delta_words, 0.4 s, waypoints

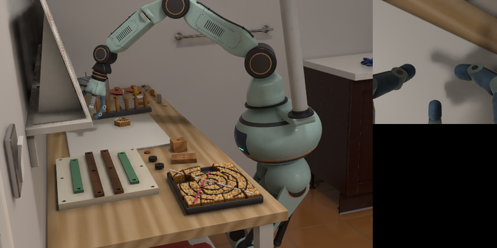R -422 477 1839, -36 93 -10, -19 3 98, 55, tips 0 -36 147, 31 18 147, -31 18 147. Base. Camera 1418, -2 28 96, 100 6 0

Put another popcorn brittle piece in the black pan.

R left 76 down 5 away 85 tipnear 5 cw 10 tipleft 2 open 1t500500500i501500500m500501500 B500500500
